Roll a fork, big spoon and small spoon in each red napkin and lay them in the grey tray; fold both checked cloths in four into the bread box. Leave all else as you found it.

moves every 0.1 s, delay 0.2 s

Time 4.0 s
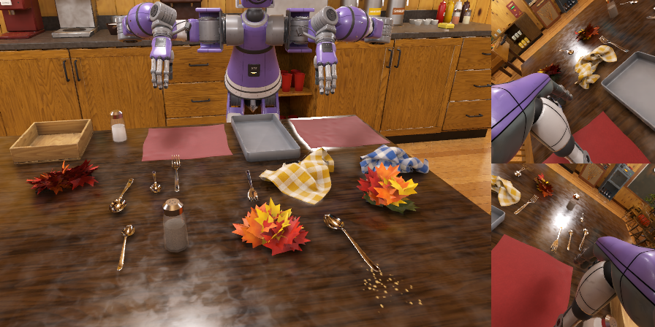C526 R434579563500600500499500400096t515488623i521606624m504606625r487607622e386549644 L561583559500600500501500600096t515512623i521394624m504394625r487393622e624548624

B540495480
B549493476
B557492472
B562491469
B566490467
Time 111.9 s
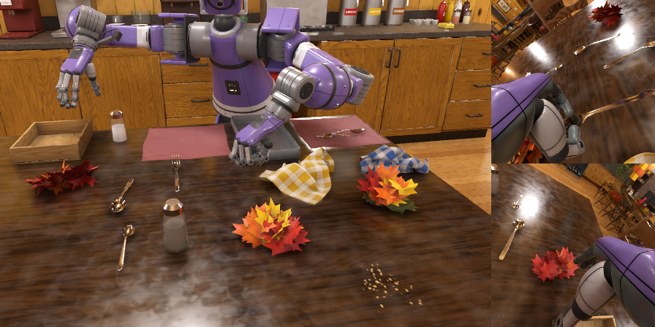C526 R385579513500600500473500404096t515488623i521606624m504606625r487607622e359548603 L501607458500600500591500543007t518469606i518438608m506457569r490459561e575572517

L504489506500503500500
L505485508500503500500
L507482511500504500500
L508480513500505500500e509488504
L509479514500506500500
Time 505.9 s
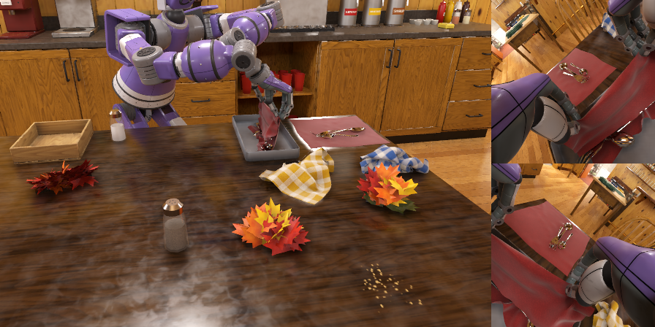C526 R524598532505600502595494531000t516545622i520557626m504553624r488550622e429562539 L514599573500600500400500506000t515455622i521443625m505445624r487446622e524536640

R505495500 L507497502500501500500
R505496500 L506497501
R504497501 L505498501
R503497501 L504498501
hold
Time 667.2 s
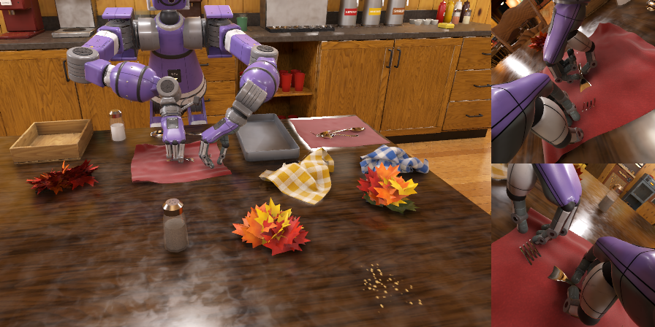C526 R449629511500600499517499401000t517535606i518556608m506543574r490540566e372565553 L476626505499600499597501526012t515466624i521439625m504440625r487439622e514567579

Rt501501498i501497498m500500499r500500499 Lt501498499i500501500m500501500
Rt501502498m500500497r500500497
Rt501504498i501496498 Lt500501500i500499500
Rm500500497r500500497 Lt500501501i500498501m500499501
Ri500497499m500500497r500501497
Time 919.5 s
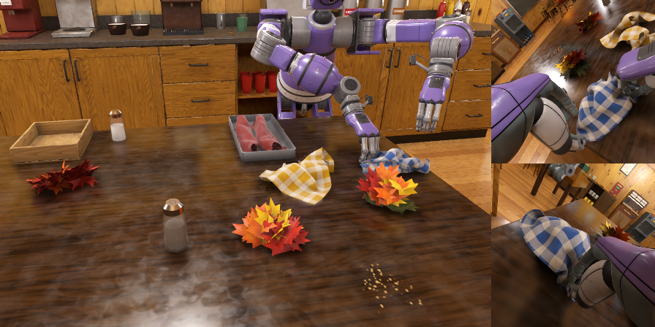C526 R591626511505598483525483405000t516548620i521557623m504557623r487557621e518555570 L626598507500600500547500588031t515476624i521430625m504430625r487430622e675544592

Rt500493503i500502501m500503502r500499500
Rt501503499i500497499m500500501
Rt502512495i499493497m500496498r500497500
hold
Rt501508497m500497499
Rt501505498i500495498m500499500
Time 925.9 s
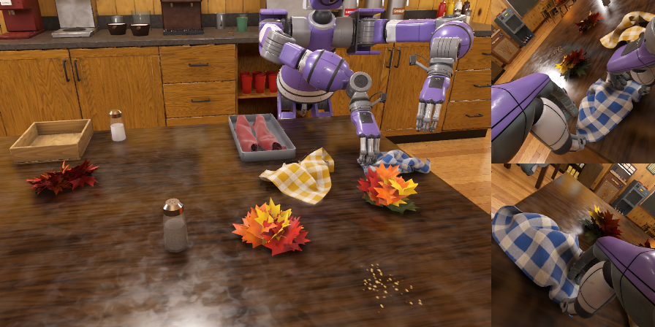C526 R590625507500600493503493400031t515524624i521570626m504569625r487570621e525554569 L626598507500600500547500588031t515476624i521430625m504430625r487430622e675544592

hold
Ri499500500m499501500
hold
Ri500500501
hold
R499503500
R499504500i501500500
hold
Rt500502500i501499500m500498500r500499500
Rt501507499i500497500r500495500
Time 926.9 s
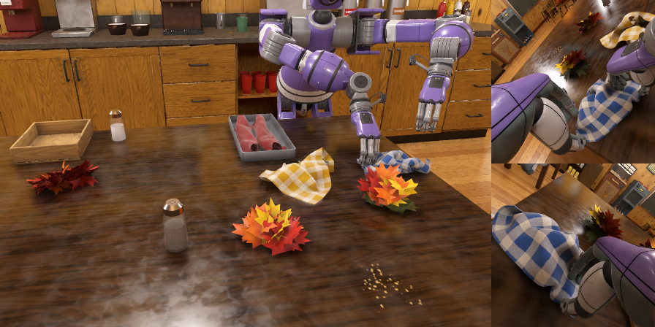C526 R590625507500600493503493400031t515524624i521569625m503570625r487570621e526555569 L626598507500600500547500588031t515476624i521430625m504430625r487430622e675544592

Rt501514497i500493499m501497499
R500504501t501518496i499490498m501495499r500495500
Rt501514496i499490498r500497500
R500504501i500493498m500496499r500497500
Rt500502500m500497500r500496500
Rt500499501i500497500
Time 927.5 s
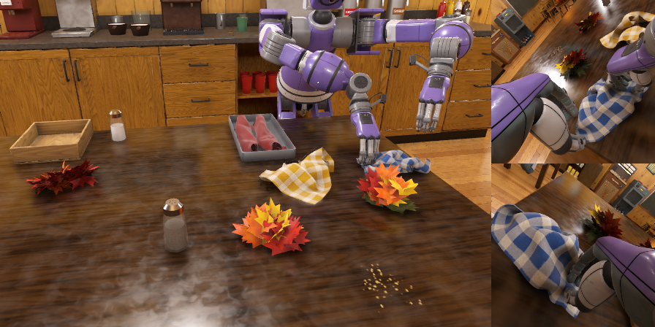C526 R590625507500600493503493400007t516541621i520562624m504565624r487564621e526555569 L626598507500600500547500588031t515476624i521430625m504430625r487430622e675544592

R500504501t500501500i500496499
Rt500505499i500494499m500497500r500498500
Rt501507497i500493498m500497499r500498500
Rt501508497i500492498m500497499
Rt501509497i499491498m500497499r500498500
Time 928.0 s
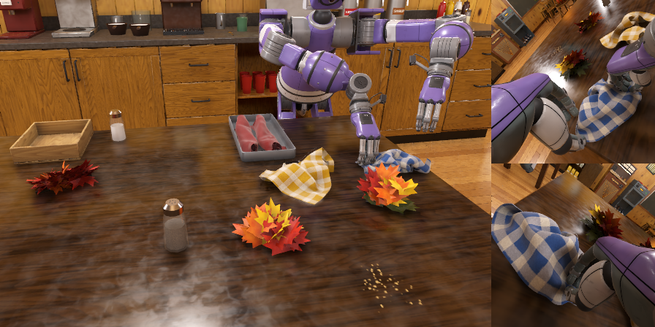C526 R590625507500600493503493400004t516542621i521560624m504561624r487560622e526555569 L626598507500600500547500588031t515476624i521430625m504430625r487430622e675544592

hold
Ri499491498m500498500
R500505501t501508497m500498500r500498500
Ri500490497m500498500
R500505501t501509497m500498500r500498500
R500504501i500490497m500498500
Rt501510496r500498500
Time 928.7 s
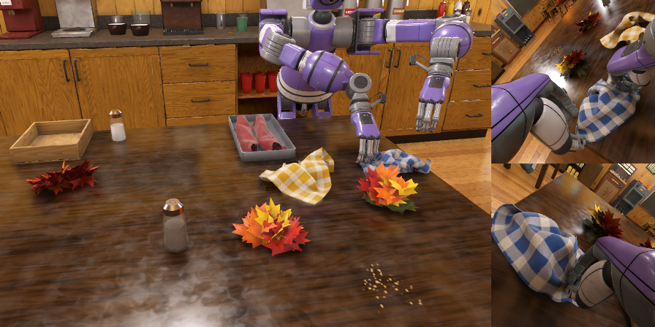C526 R590625507500600493503493400000t516545620i520558624m504557623r487556622e526555570 L626598507500600500547500588031t515476624i521430625m504430625r487430622e675544592

Ri499489496m500497499
Rt501511496
hold
Ri500488496r500499500
hold
Rm500497499
Rt501511495r500499500
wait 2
R500504501
R500503501
R500501501
R500498501
R500496502i499488496
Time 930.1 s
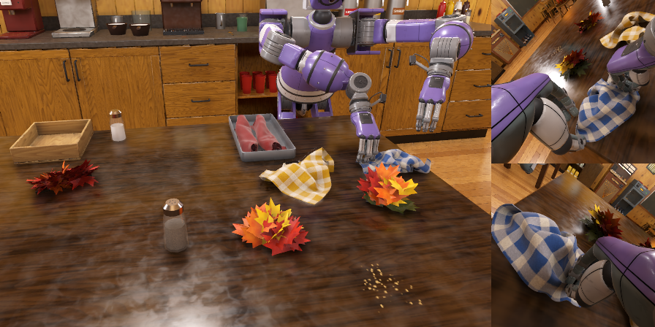C526 R589625507500600494503494400000t516545621i521558625m504554623r487552622e525555569 L626598507500600500547500588031t515476624i521430625m504430625r487430622e675544592

R499493503i499488496
R497491504t501512495
R495490506m500498500r500499500
R492490508
R490488509i499488495
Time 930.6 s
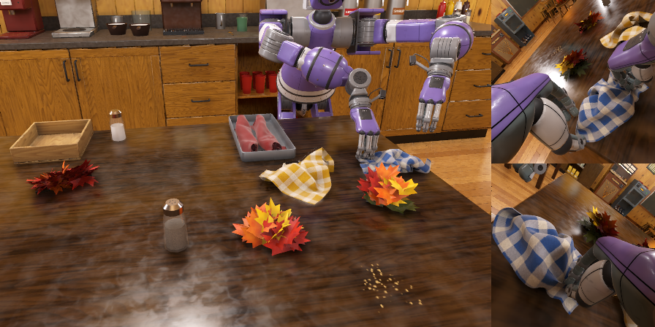C526 R589622508500600494503494400000t516546621i521556625m504553623r487552622e524553569 L626598507500600500547500588031t515476624i521430625m504430625r487430622e675544592

R489488510m500497499
R488489512t502512495i499487495
R487492513e485490502
R486494513501501500500r500499500e484490503
R484496514501502500500e485492503
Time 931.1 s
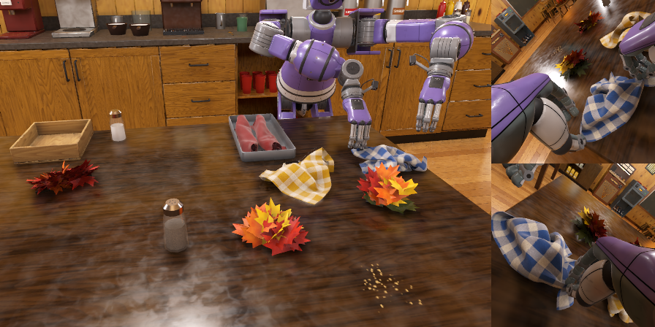C526 R583616514500600494503494400000t515547621i521557625m504551623r487551622e516548570 L626598507500600500547500588031t515476624i521430625m504430625r487430622e675544592

R483499516501503500500t502511495
R482500516500503500500
R482500516500503500500
R482500516500503500500
R482500515501503501500
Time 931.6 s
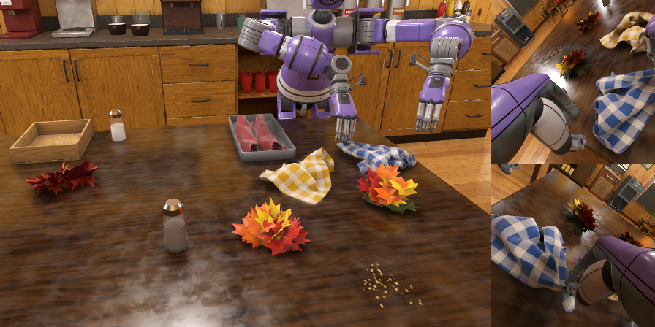C526 R576615521500600494500494400000t515548621i521556625m504551623r487550622e507545572 L626598507500600500547500588031t515476624i521430625m504430625r487430622e675544592

R482500516501503501500
R483500516500503500500
R484500514500503500500e485495506
R486500512
R490501509501502500500
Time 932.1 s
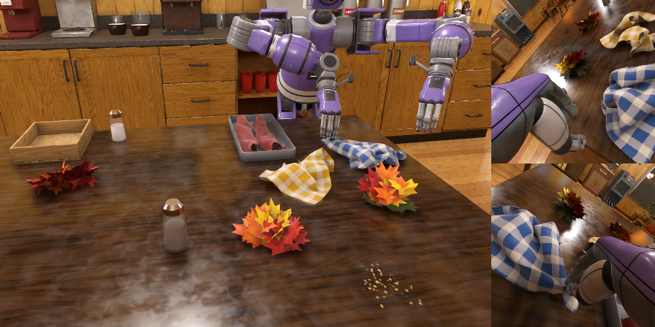C526 R565615530500600494493494400000t515548621i521556625m504551623r487550622e498544575 L626598507500600500547500588031t515476624i521430625m504430625r487430622e675544592

R494501505
R498500502
R499499500500500501500
R500500500
hold
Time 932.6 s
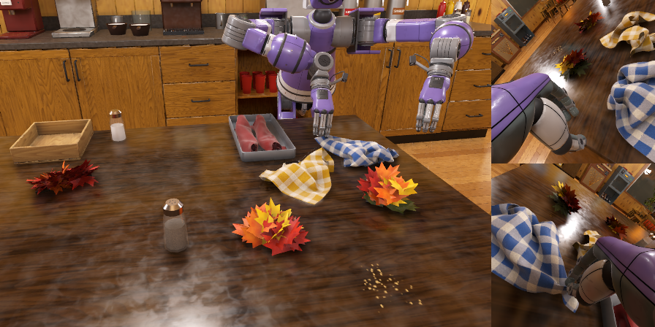C526 R562615534500600495491495401000t515548621i521556625m504551623r487550622e494543577 L626598507500600500547500588031t515476624i521430625m504430625r487430622e675543592

hold
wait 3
L498501502500498500500
L497503506499496500500
L494506511499493500500
L491509515499491500500
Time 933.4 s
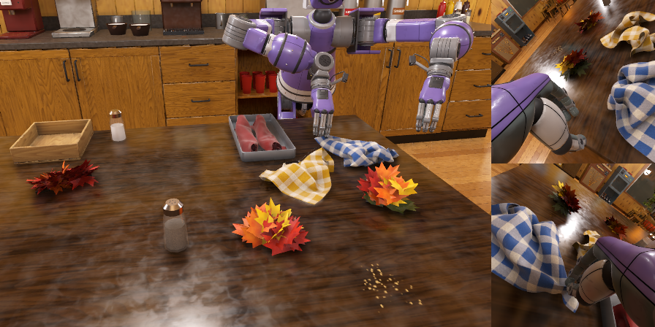C526 R562615534499600495491494401000t515548621i521556625m504551623r487550622e494543577 L625598507500600500546500589031t515476624i521430625m504430625r487430622e675543592

L488512518498488501500
L487513520498486501500
L486514523498485501500
L486513522498486501500
L488515519498488501500
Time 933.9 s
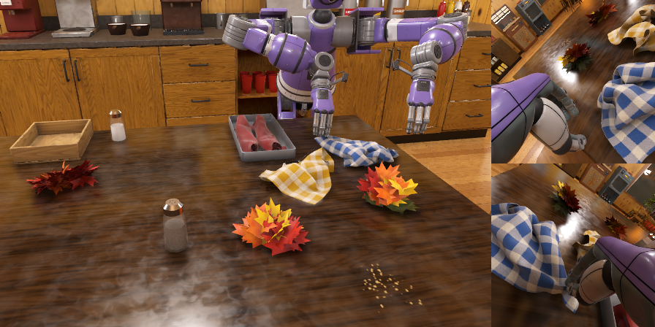C526 R562615534499600495491495401000t515548621i521556625m504551623r487550622e494543577 L621603515500600497529503596031t515476624i521430625m504430625r487430622e678543595

L491516514499491500500
L492518511500494500500e496506495
L494518507500497500500e497504496
L496519504
L497519503
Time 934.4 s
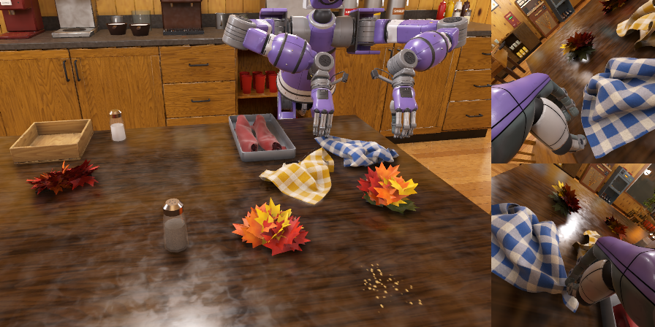C526 R562615534499600495491494401000t515548621i521556625m504551623r487550622e494543577 L615611524500600494510506599031t515476624i521430625m504430625r487430622e678546594

L498517502
L499515501
L500512500
L500510500
L500507500
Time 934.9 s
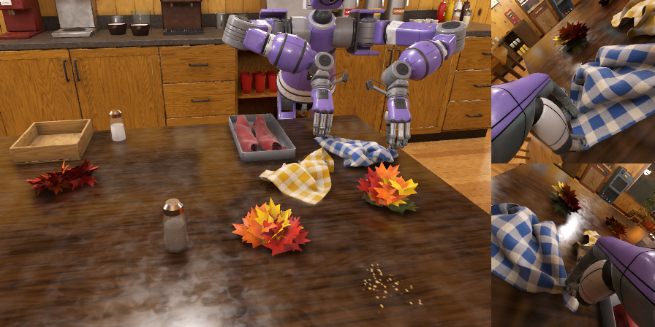C526 R562615534499600495491494401000t515548621i521556625m504551623r487550622e494543577 L613620526500600494510506599031t515476624i521430625m504430625r487430622e677551593

L500505501
hold
hold
hold
hold
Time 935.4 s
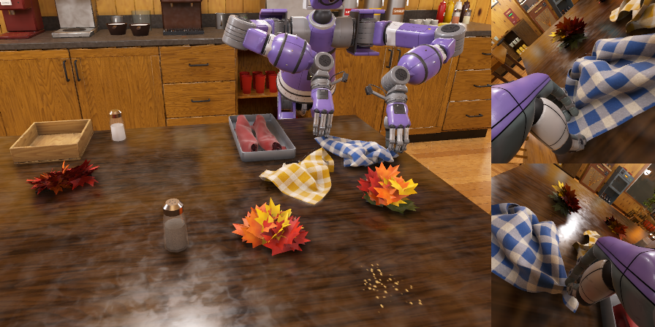C526 R562615534499600495491494401000t515548621i521556625m504551623r487550622e494543577 L613624526500600494510506599031t515476624i521430625m504430625r487430622e676553592

L500501499
hold
L500502500
L500503500
L500503500
L500502500
hold
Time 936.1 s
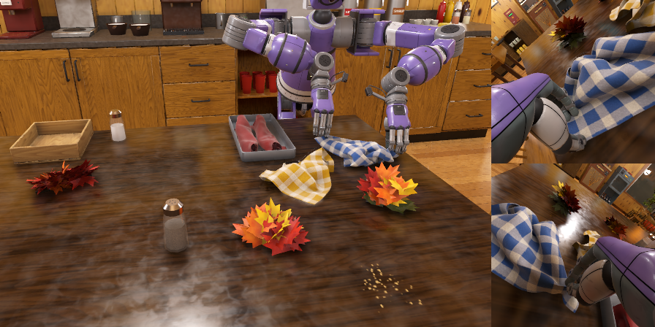C526 R562615534499600495491494401000t515548621i521556625m504551623r487550622e494543577 L614625526500600494510506599031t515476624i521430625m504430625r487430622e676553592

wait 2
L500501500
hold
L500502500
Lt500500501
L500503500
hold
L500504500t501496500i500502500m500501500r500504500
Lt501490498i500505499m500503499r500506500
Lt502483496i500509498m500505499
Lt502480494i500511497m500506498r500504500
Lt502485495i500509498m500506499
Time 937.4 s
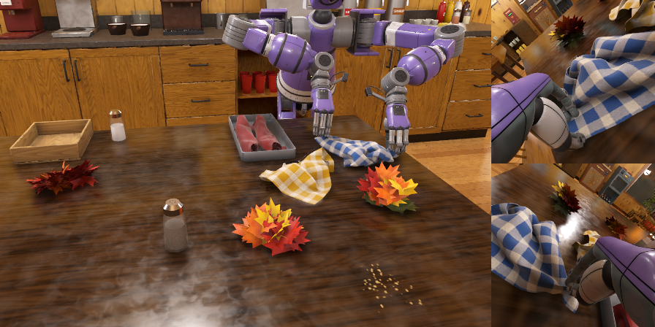C526 R562615534499600494491494401000t515548621i521556625m504551623r487550622e494543577 L613625526500600495510505599023t515471624i521434625m504432625r487434622e676553592

Lt501491497i500506499r500503500
L500502500t500497500i500503500m500503500r500503500
L500503500t500501501i500502500r500503500
Lt499503502i500501501m500501501r500503500
L501504500t499506502i500500501m500500501
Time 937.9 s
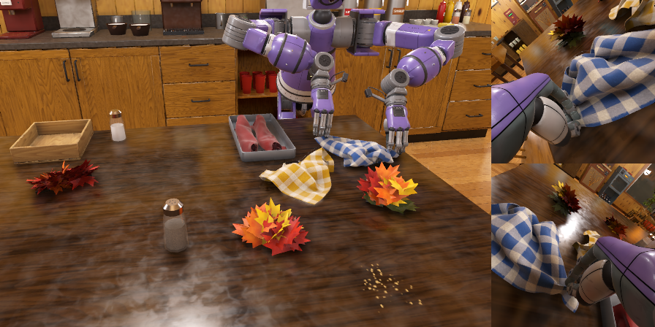C526 R562615534499600494491494401000t515548621i521556625m504551623r487550622e494543577 L613626526500600494510506599001t516456620i521441624m504439623r487439622e676554592

Lt499506502i500499501r500502500
Lt500505502r500502500
Li500498501m500499501
Lt500506502i500497501m500498501r500498500
Lt499508502i500496501m500499501r500496500
L501504501t499510503
Lt500505502i500498501m500498501r500501500
Lt500497500i500503500m500501500r500504500
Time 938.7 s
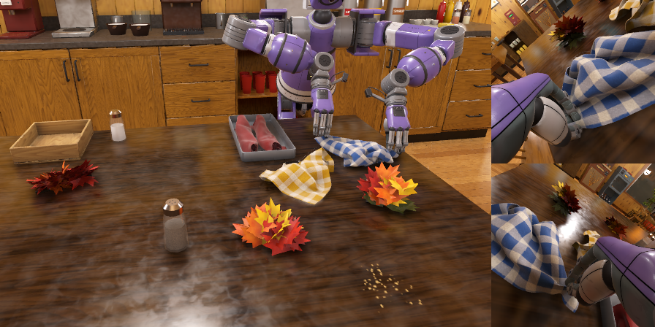C526 R562615534499600494491494401000t515548621i521556625m504551623r487550622e494543577 L613626525499600494510506599006t516461622i521441624m504440624r487440622e676554592

Lt501491497i500507498m500502499
Lt501489496i499508497m500504499
Lt501487495i499508497m500504499r500502500
Lt501487495i499508497m500504499
hold
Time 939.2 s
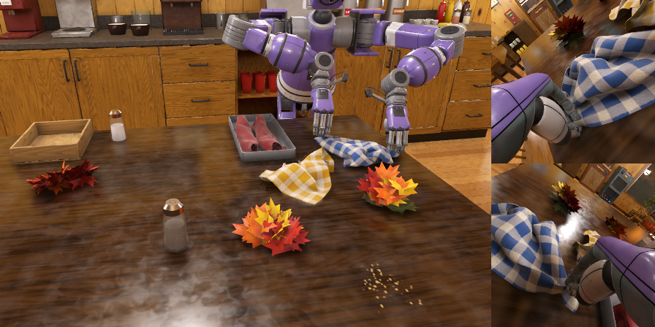C526 R562615534499600495491494401000t515548621i521556625m504551623r487550622e494543577 L613626525499600494510506599000t516458622i521443624m504442624r487443622e676554592

Lt502487495i500509497
Lm500503499
Lr500501500
Lt501486494m500503499
hold
Li499510497
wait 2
Lm500502499r500501500
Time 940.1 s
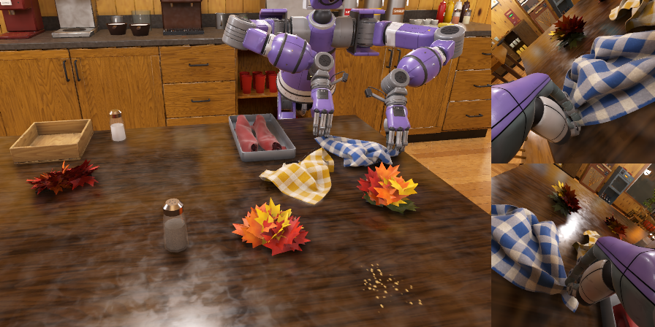C526 R562615534499600494491494401000t515548621i521556625m504551623r487550622e494543577 L613626525499600494510506599000t515457622i521444624m504444623r487445622e676554592

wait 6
L501503500
R500499499 L501502500
L501500500
R500499498 L500497501500499500500t503486494
R500498498 L500494500i500510496m501503499
R500497498 L500491500
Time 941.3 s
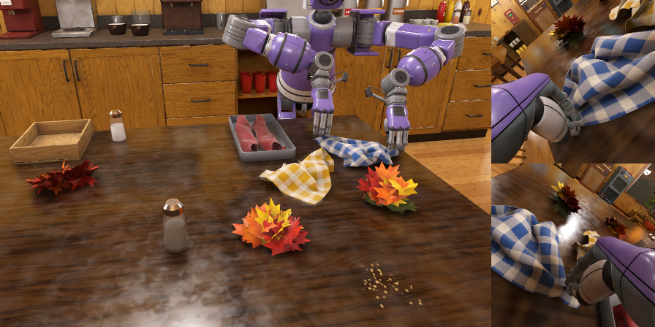C526 R562614534499600495491494401000t515548621i521556625m504551623r487550622e494543577 L613626526500600494509506599000t514457622i520444625m504444623r487446622e676554592

R500496498 L500489500
R500495497499500499500 L500487500
R499492497 L500485499
R499488496500500500500 L500482499501500500500
R499484495e500488502 L500478499e500494501
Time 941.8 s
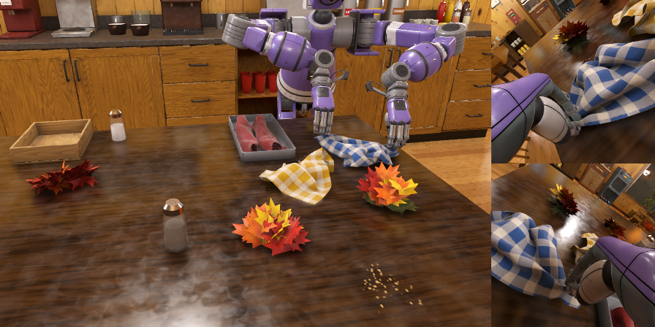C526 R562612532500600494491494401000t515548621i521556625m504551623r487550622e494543577 L613620526499600494509506599000t515456622i521444625m505445623r487446622e677552593

R499482494 L500477499e500487501
R498481494 L500477499e501484502
R498481494 L500476499e499486501
R498479494 L500474498
R498480494 L500476499
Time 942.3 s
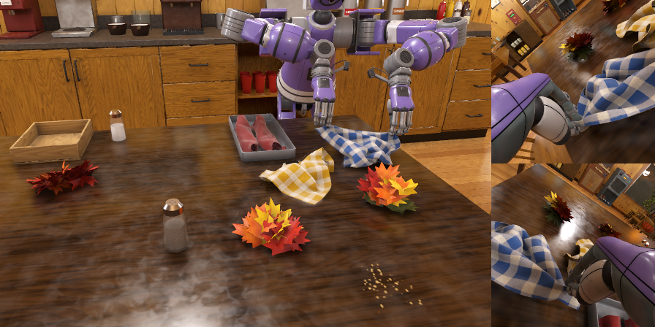C526 R561603529500600494491494401000t515548621i521556625m504551623r487550622e493538578 L613609525499600494509506599000t515456622i521444625m505445623r487446622e677546594

R498479495500499500500 L500475500500499500500
R498477497500498500500 L499474500500498500500
R498476498500498500500 L499473500500498500500
R497476498500498500500e496487506 L499473501500497499500e497485501
R497475498500497500500e496486507 L499472501500497500500e497484501
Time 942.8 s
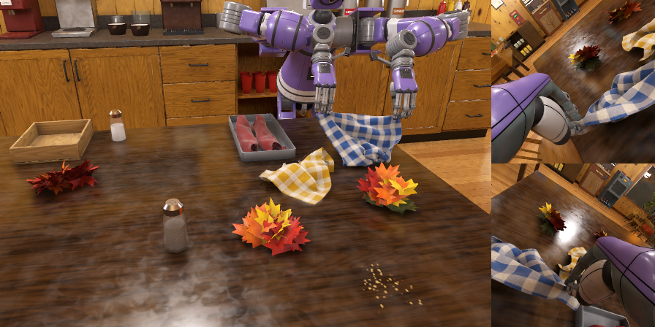C526 R560592527500600494493494400000t515548621i521556625m504551623r487550622e491533580 L613595525499600494507506600000t515456622i521444625m505445623r487446622e678541595

R497474499500497500500e496487507 L499472502500497500500
R498475499500497500500 L499472502500497500500
R498476499500497500500 L498473502500497500500
R495476499500497500500 L496473501500498500500
R493476499 L494474501500498499500
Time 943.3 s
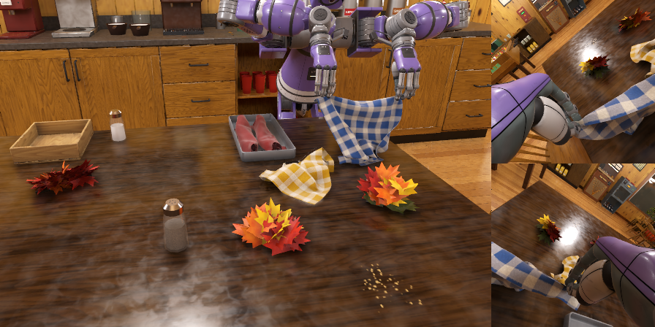C526 R558579526500600494498494400000t515548621i521556625m504551623r487550622e489527584 L613580526500600494501506600000t515456622i521444625m505445623r487446622e677534596

R490477500500499500500 L491476501
R487478501 L488478502e490485497
R483478501e487501508 L484478502
R482479502e487503508 L482478502e487491492
R481480502 L482479502e487497490
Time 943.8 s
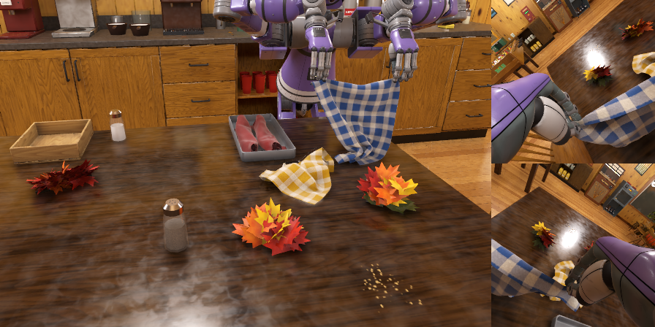C526 R553566526500600494501494400000t515548621i521556625m504551623r487550622e485523587 L608567527501600494499506600000t515456622i521444625m505445623r487446622e673527595

R482479502e489501508 L482480502
R482479502e490504506 L482480502
R481480501e491503506 L482479502e485493492
R484482501 L484481501e486498491
R487484501e494501504 L487485501e487499492
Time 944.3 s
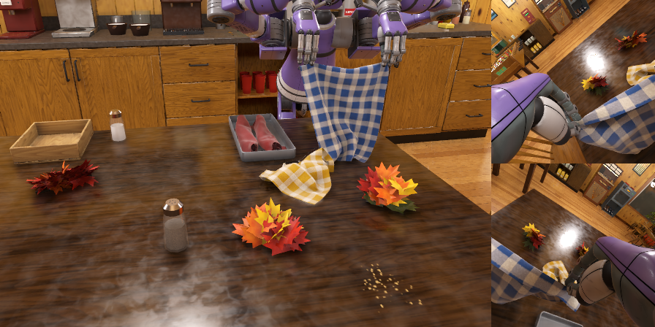C526 R544555528500600494501494400000t515548621i521556625m504551623r487550622e479524592 L599556528501600494499506600000t515456622i521444625m505445623r487446622e665523591

R491489501e496504501 L490489501e491496496
R494493500e497505500 L494493501
R497497500
L500499500
hold
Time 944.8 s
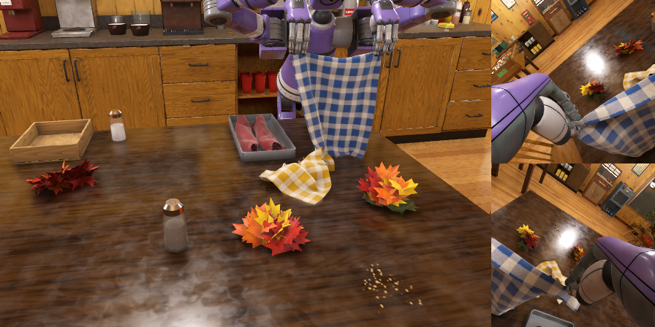C526 R538549528500600494501494400000t515548621i521556625m504551623r487550622e476526593 L593550529501600494499506600000t515456622i521444625m505445623r487446622e660521588

hold
hold
hold
hold
R501497501 L500497501
R501494502 L501494502
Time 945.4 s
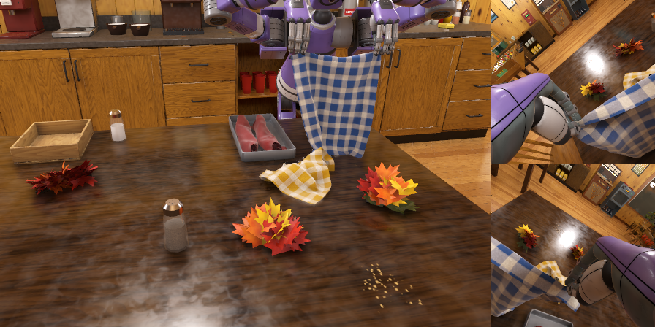C526 R538549528500600494501494400000t515548621i521556625m504551623r487550622e476526593 L593550528501600494499506600000t515456622i521444625m505445623r487446622e660521588

R503489503499500500500 L503489503499500501500
R504485505 L504484504e503498503
R505480506498500500500 L505480506498500500500e502500501
R505478507e505494499 L505478507498500500500e501498502
R506477507498499500500e507497496 L505476507498500500500
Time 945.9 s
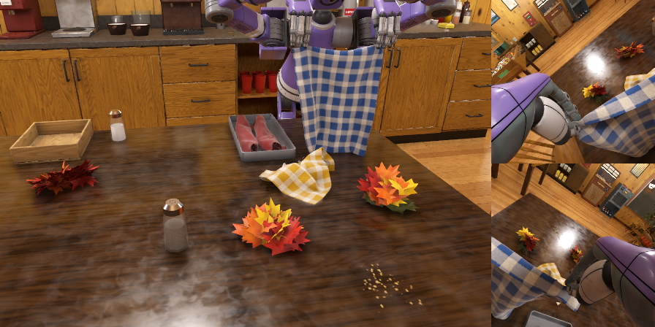C526 R539544530500600493501493400000t515548621i521556625m504551623r487550622e477524593 L594544530500600493499507600000t515456622i521444625m505445623r487446622e660520589

R506477507498500500500 L506475507498499500500
R506476507497500500500 L506475508498500500500
R506476508 L506476508498500500500
R506476508498500501500 L506476507497500500500
R505477507498500501500 L506476507
